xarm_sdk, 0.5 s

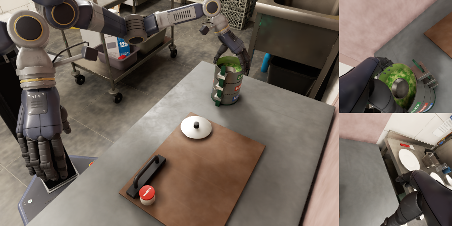R 494 31 315, 0 0 -100, 88 -48 0, 96, tips 15 -12 123, 21 106 124, 4 106 125, -13 107 122, -28 104 102. L 363 724 163, -2 2 -100, -95 -32 1, 96, tips 15 15 121, 22 -111 121, 4 -110 124, -13 -107 122, -28 -103 103. Base. Camera 890 1 738, -56 44 -70, 62 78 -1
right.set_servo_cartesian([494.4, 30.7, 315.1, -179.9, 0.0, 61.0])
right.set_gripper_position(850)
right.move_thumb(14.9, -12.0, 123.1)
right.move_index(21.1, 105.6, 124.2)
right.move_middle(3.9, 106.3, 125.3)
right.move_ring(-12.6, 106.7, 121.6)
right.move_little(-28.2, 104.4, 102.2)
left.set_servo_cartesian([362.8, 724.2, 162.7, 179.4, 1.2, -71.3])
left.set_gripper_position(850)
left.move_thumb(15.0, 15.4, 121.5)
left.move_index(21.7, -110.7, 121.1)
left.move_middle(3.7, -110.1, 124.3)
left.move_ring(-12.6, -106.5, 121.5)
left.move_little(-28.2, -103.4, 102.8)
base.move(0.0, 0.0, 0.0)

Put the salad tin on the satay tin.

right.set_servo_cartesian([494.2, 30.2, 315.2, -179.9, 0.0, 61.0])
left.set_servo_cartesian([362.8, 724.5, 159.4, 179.5, 1.2, -71.2])
left.move_thumb(15.1, 17.4, 120.3)
left.move_index(21.5, -113.2, 119.8)
left.move_middle(4.0, -112.6, 123.3)
left.move_ring(-12.7, -108.9, 120.8)
left.move_little(-28.2, -105.4, 100.8)
base.move(0.1, -0.1, 0.0)
